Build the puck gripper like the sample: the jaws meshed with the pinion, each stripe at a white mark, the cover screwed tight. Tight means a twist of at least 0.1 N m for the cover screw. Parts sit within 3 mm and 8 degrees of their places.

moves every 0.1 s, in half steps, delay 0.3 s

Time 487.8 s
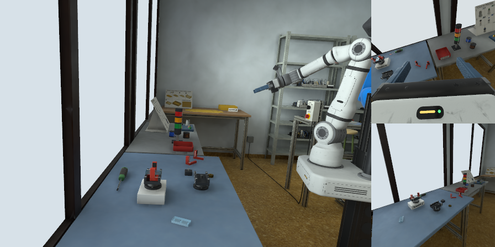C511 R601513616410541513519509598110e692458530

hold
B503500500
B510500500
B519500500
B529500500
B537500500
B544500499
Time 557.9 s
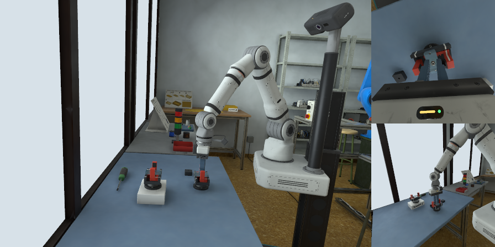C511 R523600504500600500506500400016e577472535

R500500500500382500500
R500500500500382500500
R500500500500380500500
R500500500500380502500
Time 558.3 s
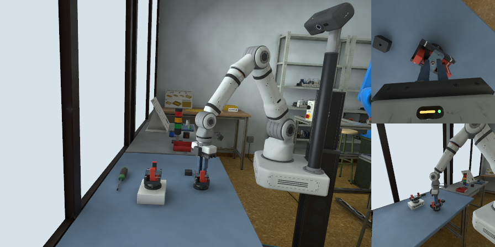C511 R523600504500600500584500446016e576472535

R500500500500380502500
R500500500500380500500
R500500500500380500500
R500500500500382500500
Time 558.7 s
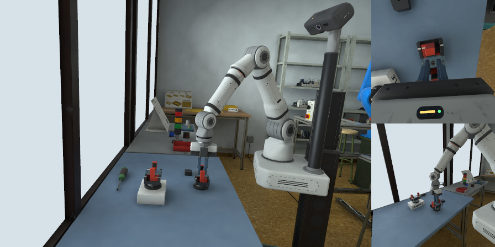C511 R523600504500600500599500516016e577472535

R500500502500382500500
R500500500500380500500
R500500500500380500500
R500500500500388500500
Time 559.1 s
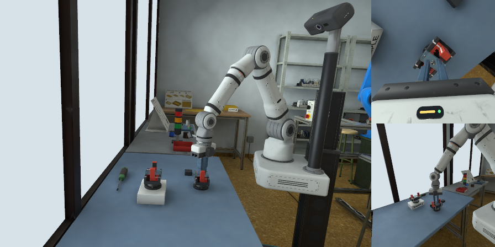C511 R523600504500600500554500584016e576472535

R500500500500428500500
R500500500500470500500
R500500500
R500500500500500500484
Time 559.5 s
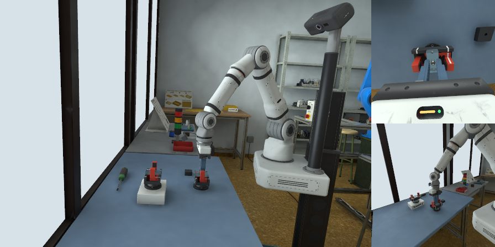C511 R523600505500600500478500598016e576472535

hold
hold
hold
hold
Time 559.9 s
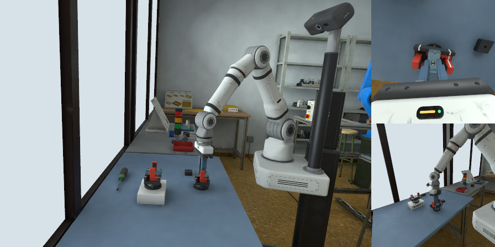C511 R523600505500600500473500596013e576472535

hold
R500500500500546500500
R500500500500594500500
R500500500500618500500
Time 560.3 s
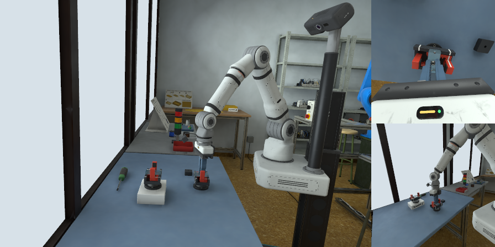C511 R523600505500600500473500596010e576472535

R500500500500618500500
R500500500500618500500
R500500500500620500500
R500500500500620500500
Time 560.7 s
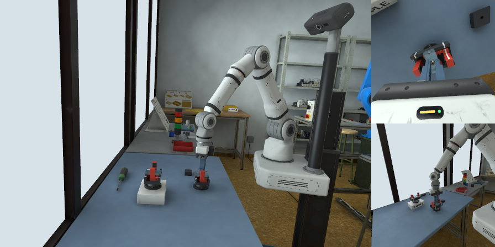C511 R523600504500600500543500590010e576472535

R500500500500620500500
R500500500500620500500
R500500500500620500500
R500500500500620500500
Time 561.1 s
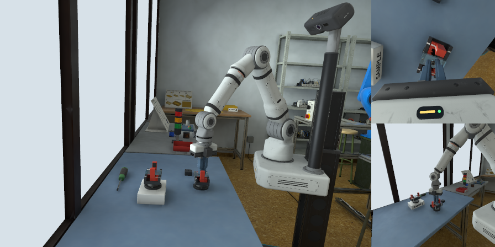C511 R523600504500600500596500528010e576472535

R500500500500620500500
R500500500500620500500
R500500500500618500500
R500500500500618500500
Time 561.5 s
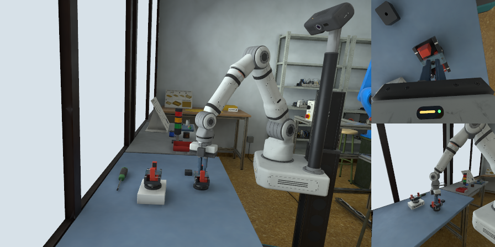C511 R523600504500600500585500447010e576472535

R502500500500620500500
R502500500500620500500
R502500500500620500500
R502500500500620500500
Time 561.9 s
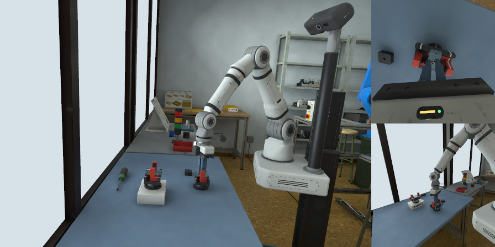C511 R523600505500600500518500402010e576472535

R502500500498620500500
R500500500498620500500
R500500500500618500500
R500500500500620500500
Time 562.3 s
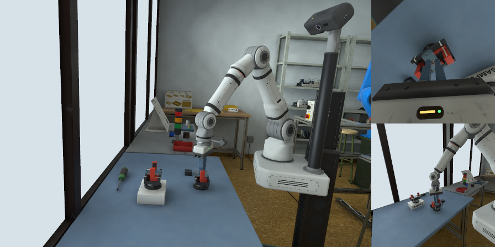C511 R523600505500600500431500428010e577472535

R500500500500620500500
R500500500500620500500
R500500500500620500500
R500500500500620500500
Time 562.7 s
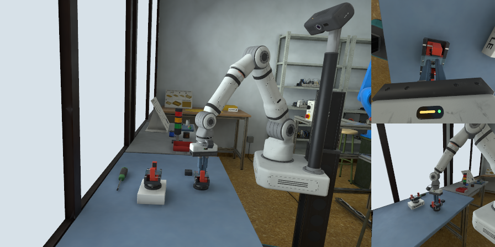C511 R523600505500600500400500492010e576472535

R500500500500612500510
R500500500500572500506
R500500500500530500500
hold
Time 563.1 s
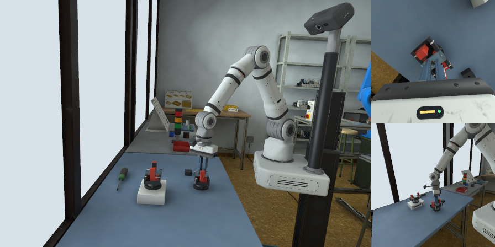C511 R523600505500600500427500568010e576472535

R500500500500492500500
R500500500500452500500
R500500500500410500500
R500500500500386500500
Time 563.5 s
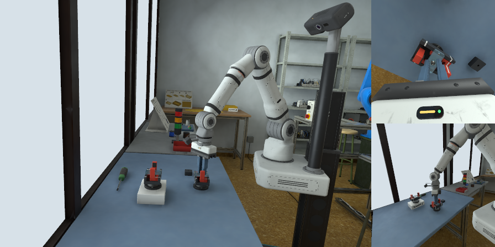C511 R523600505500600500435500576016e576472535

R500500500500380500500
R500500500500380500500
R500500500500380500500
R502500500500382500500
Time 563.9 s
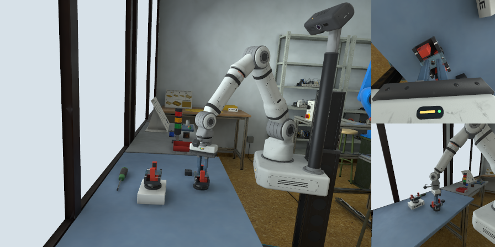C511 R523600505500600500401500515016e576472535

R500500500500382500500
R500500500500380500500
R500500500500380500500
R500500500500380500500
